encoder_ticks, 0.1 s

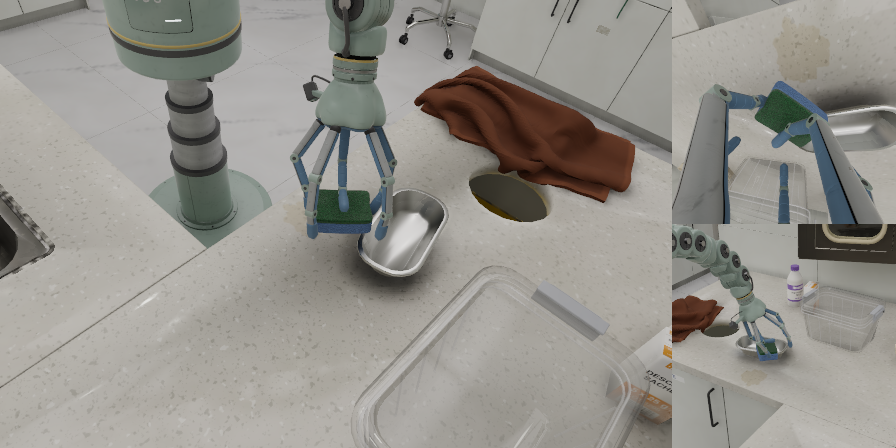R joints -10 27 -20 10 -14 15 -12, 599 344 913, 36 -1 -93, 29 95 10, 107, tips 0 -49 192, -18 6 170, 30 41 192, -47 64 192, -75 -24 192. Torso joints 287. Camera 1079 260 1429, -66 11 -75, 6 99 9
1931,2351,1816,2161,1888,2221,1912,107,0,-49,192,-18,6,170,30,41,192,-47,64,192,-75,-24,192,287

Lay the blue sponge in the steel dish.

1953,2354,1803,2158,1918,2211,1795,92,0,-46,192,-18,6,170,27,37,192,-46,64,192,-76,-25,192,287
